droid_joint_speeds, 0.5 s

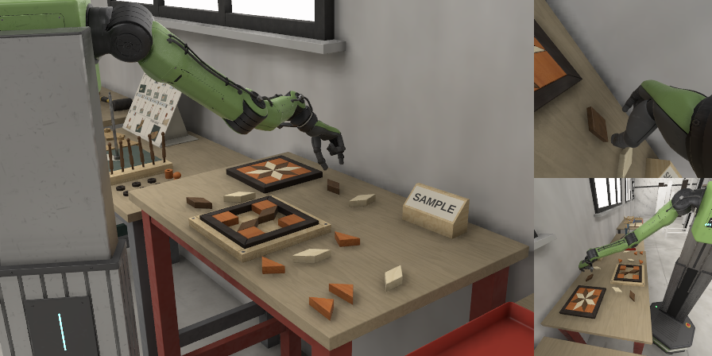R joints 22 44 53 -63 34, 444 -668 85, -32 -24 -92, 58 -82 2, 32, tips 15 14 124, 15 79 125, 6 43 74, -10 40 66. Torso joints 841. Base. Camera -1289 -376 683, 94 -5 -34, -7 -100 -4

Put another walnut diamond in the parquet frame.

[0.00, 0.00, 0.00, 0.00, 0.00, 0.66, 0.000, 0.000, 0.000, 0.000, 0.000, 0.000, 0.000, 0.000, 0.000, 0.000, 0.000, 0.000, -0.043, 0.000, 0.000, 0.000]
